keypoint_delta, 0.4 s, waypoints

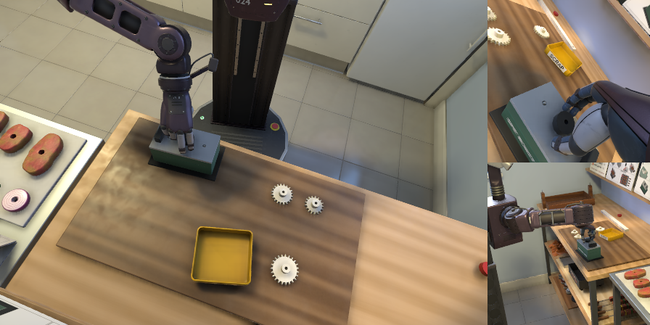R -76 566 365, 0 100 1, 10 1 -99, 39, tips 12 14 104, 20 65 105, 5 66 105, -8 33 51, -18 34 46. Base. Camera 665, 8 88 47, 100 -9 0

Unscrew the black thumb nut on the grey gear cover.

R501501499546500480456500521t501500500i500501500m501499500r499501504l501499504 B500500500
